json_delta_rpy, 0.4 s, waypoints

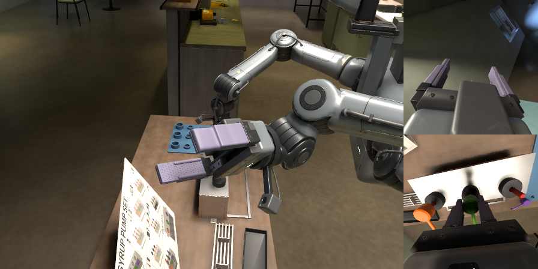R 527 -172 978, 0 0 -100, 20 -98 0, 35. L 434 585 1490, 64 74 22, 55 -25 -80, 94. Base. Camera 323 923 1748, 21 -82 -53, -96 -27 3

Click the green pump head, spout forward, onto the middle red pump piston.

{"right": {"position": {"x": 0.0, "y": -1.3, "z": -3.0}, "rotation": {"roll": -0.3, "pitch": -0.3, "yaw": 0.0}, "grip": 0.52}, "left": {"position": {"x": -0.2, "y": -0.1, "z": 0.4}}, "base": {"forward": -0.1, "left": -0.1, "turn_left": 0.0}}
